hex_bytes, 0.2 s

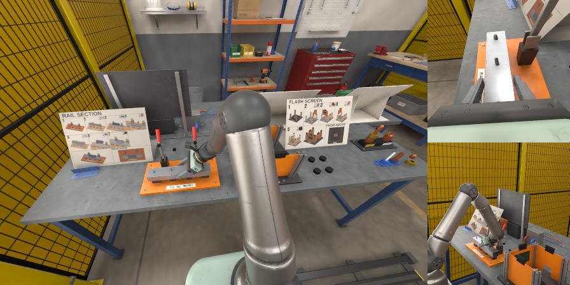R -164 588 452, -76 64 -10, -12 0 99, 61. Base. Camera 659, 0 67 75, 100 0 0

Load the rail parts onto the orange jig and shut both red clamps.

8458007C7800800800647800800800
